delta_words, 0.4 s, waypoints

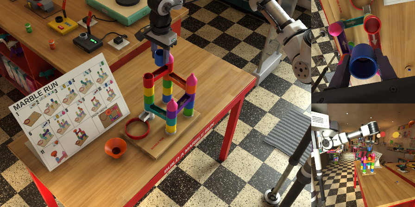R 15 794 937, 0 100 0, -76 0 65, 41. Base. Camera 1145, 0 74 67, 100 0 0

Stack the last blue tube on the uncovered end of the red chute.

R left 44 down 34 near 6 tipaway 0 close 10
